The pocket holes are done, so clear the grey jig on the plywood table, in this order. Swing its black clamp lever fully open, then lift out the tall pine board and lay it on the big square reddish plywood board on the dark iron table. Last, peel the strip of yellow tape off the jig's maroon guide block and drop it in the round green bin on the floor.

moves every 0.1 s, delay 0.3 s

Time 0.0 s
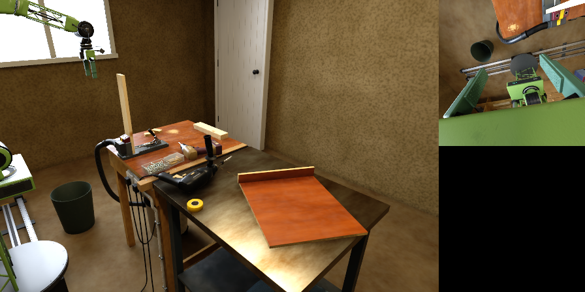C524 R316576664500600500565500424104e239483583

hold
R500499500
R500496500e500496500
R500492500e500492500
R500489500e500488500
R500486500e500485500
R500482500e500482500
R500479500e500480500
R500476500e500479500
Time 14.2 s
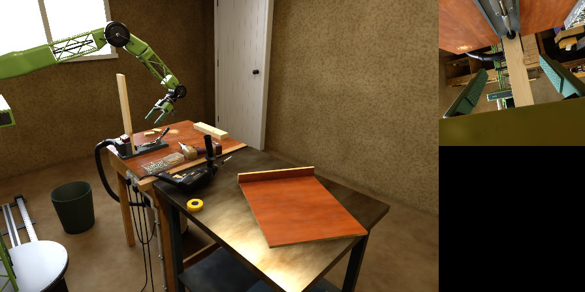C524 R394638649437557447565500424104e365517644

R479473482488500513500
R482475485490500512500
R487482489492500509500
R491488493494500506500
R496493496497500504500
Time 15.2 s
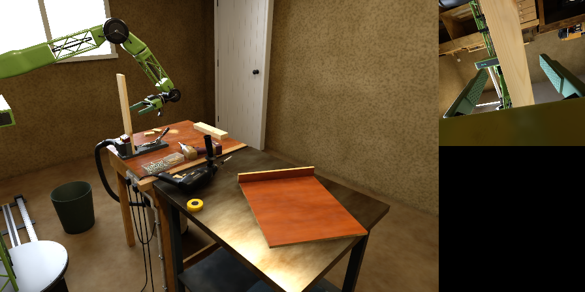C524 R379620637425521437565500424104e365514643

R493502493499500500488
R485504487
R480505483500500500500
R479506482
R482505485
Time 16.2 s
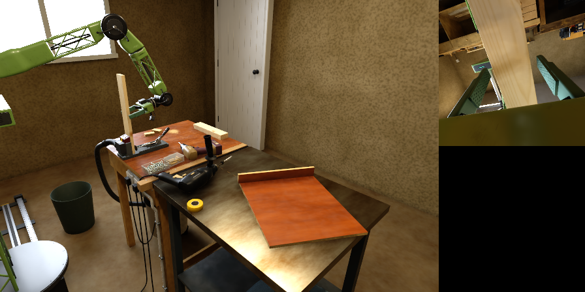C524 R368623627425520437565500424092e365509640

R500500500500500500460
R500500500500500500460
R500500500500500500460
R500500500500500500460
R500500500500500500490
R500500500500500500490
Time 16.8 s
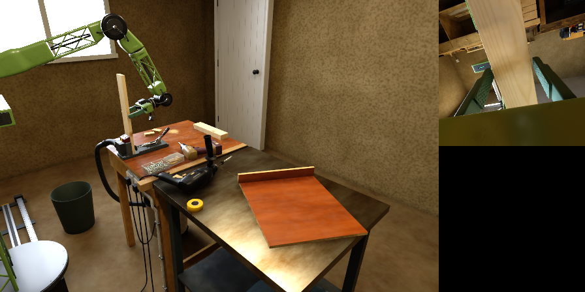C524 R368623627425521437565500424070e365509640

R500500500500500500490
hold
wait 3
R500490500
R500478500
R500466500
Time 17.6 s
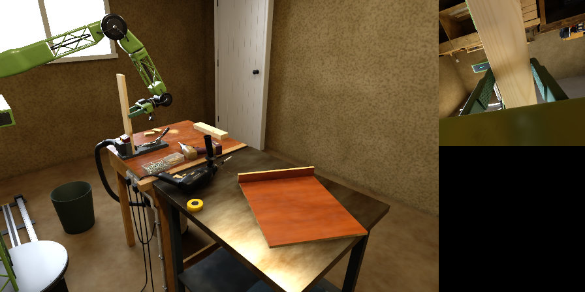C524 R368623627425521437565500424066e365509640

R500459500
R500455500
R500454500500500500500
R507458504504500499500
R515466510508501498500
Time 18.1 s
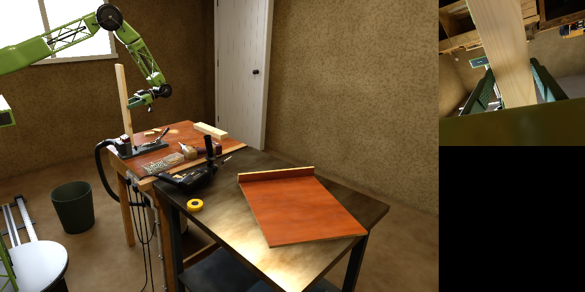C524 R368605627425521437565500424066e359495638

R523482515512501497500
R528498518514500495500
R532506520515500494500
R533507521516500494500
R535508521517499494500
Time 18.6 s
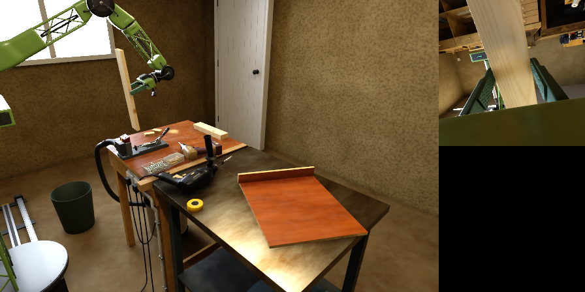C524 R377591633426536442564510424066e355483634

R536509522517498493500
R537508522516498492500
R537507522515498492500
R539508522515497492500
R540509523516497492500
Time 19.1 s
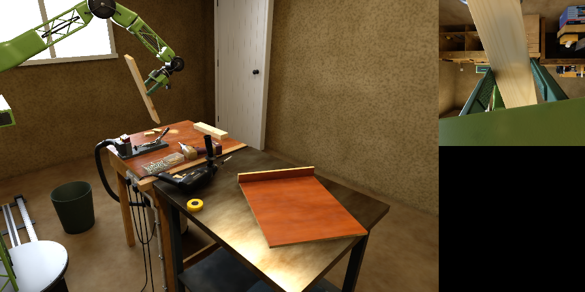C524 R396595645434560456568524431066e357485632

R540508523515497491500
R541507523515496491500
R542507523515496490500
R543508523514496490500
R543506523514495490500
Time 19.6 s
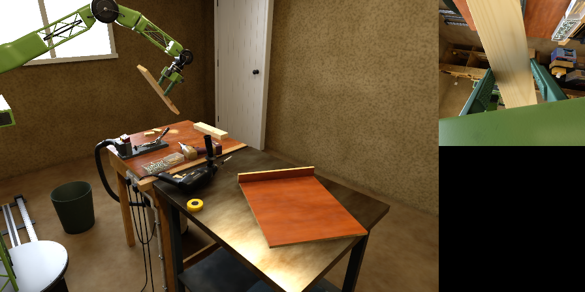C524 R418599657447580472576531443066e361491631

R543506523513495489500
R543507522513495488500
R544506521513495488500
R544505521512495488500
R544506521512494487500
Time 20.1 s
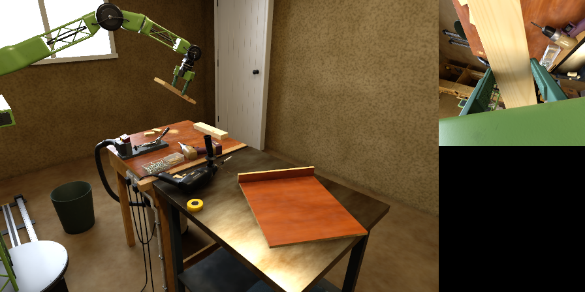C524 R441602669465593490587528459066e365500631

R544505520512494487500
R544504519511494487500
R542504518510495486500
R538504517509495487500
R531502513508496489500
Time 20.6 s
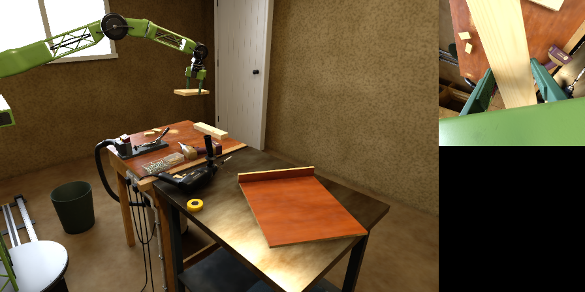C524 R462604679485599507595516472066e370509630

R524504509506497491500
R513502505
hold
R501500500
hold
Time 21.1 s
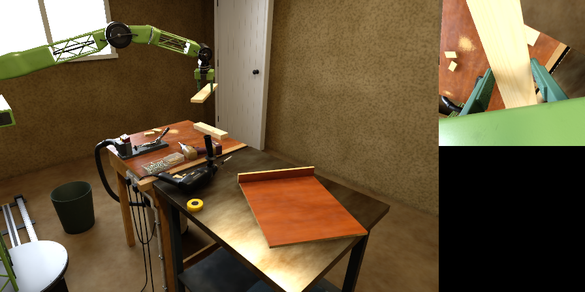C524 R479606686503598520598500481066e373519629

hold
hold
B500498499
B500492496
B500484492
B500475488
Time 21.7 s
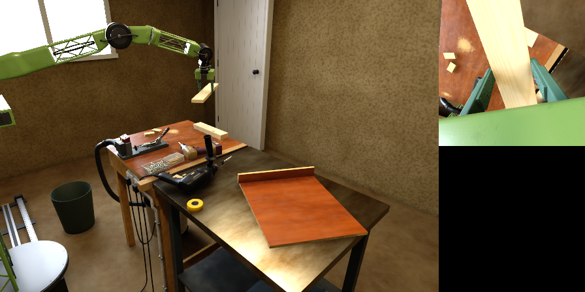C524 R480606686504598520598500481066e374519629

B500466484
B501459481
B502452477
B503447474
B504442472
